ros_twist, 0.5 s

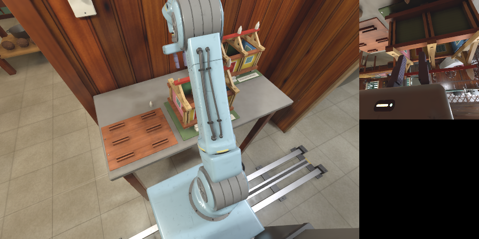R 543 -118 189, -46 0 -89, 0 -100 0, 28. Base. Camera 6 154 610, 53 -24 -81, -42 -91 0

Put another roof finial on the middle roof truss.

twist: {linear: {x: 0.005, y: 0.005, z: -0.199}, angular: {x: 0.00, y: 0.03, z: -0.02}}
gripper: {position: 0.028}
cmd_vel: {linear: {x: 0.000, y: 0.000}, angular: {z: 0.000}}
